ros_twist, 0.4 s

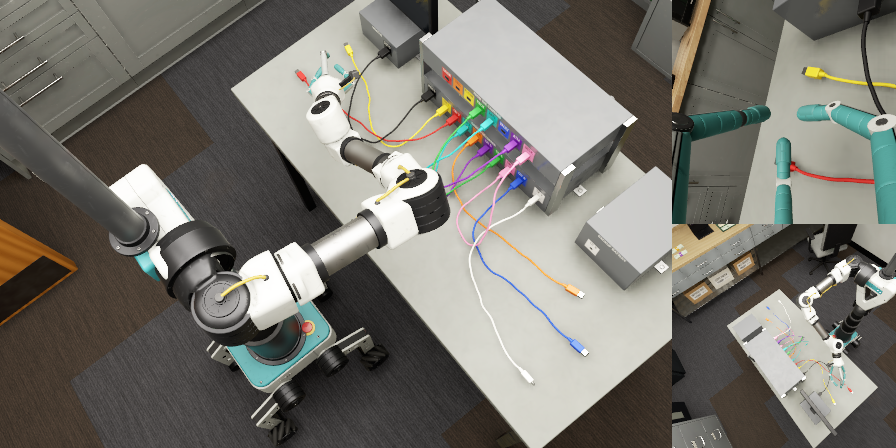R 555 305 93, 46 74 -49, -26 -42 -87, 30, tips 0 -22 200, 18 11 200, -19 10 200. Base. Camera 144 -611 1428, 11 38 -92, 79 -60 -15

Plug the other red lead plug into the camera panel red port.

twist: {linear: {x: -0.095, y: 0.036, z: -0.037}, angular: {x: -0.18, y: 0.06, z: 0.96}}
gripper: {position: 0.030}
thumb: {thumb_x: 0.000, thumb_y: 0.000, thumb_z: 0.000}
index: {index_x: 0.000, index_y: 0.000, index_z: 0.000}
middle: {middle_x: 0.000, middle_y: 0.000, middle_z: 0.000}
cmd_vel: {linear: {x: 0.000, y: 0.000}, angular: {z: 0.000}}
